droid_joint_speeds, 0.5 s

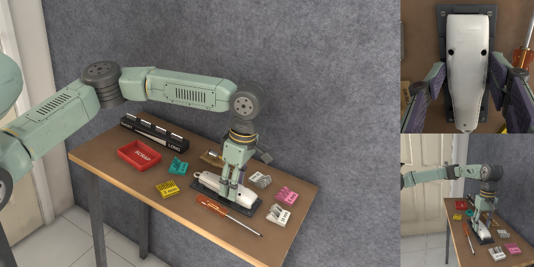R joints 14 102 84 87 77 95 8, 508 -481 844, -1 -2 -100, -93 37 0, 53. Torso joints 542. Camera -137 -468 1406, 83 12 -55, 20 -98 9

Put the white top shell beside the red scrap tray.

[-0.03, 0.00, 0.00, 0.03, -0.01, 0.02, -0.01, 0.56, 0.000]
